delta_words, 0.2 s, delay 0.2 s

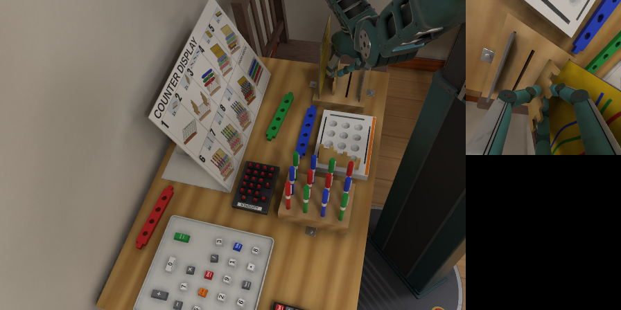R 192 867 865, -24 97 8, -93 -25 28, 11, tips 0 -13 153, 13 7 152, -12 7 153. Base. Camera 936, -9 82 57, 99 11 0

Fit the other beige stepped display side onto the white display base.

R up 5 close 11t500499499i494496500m508496499
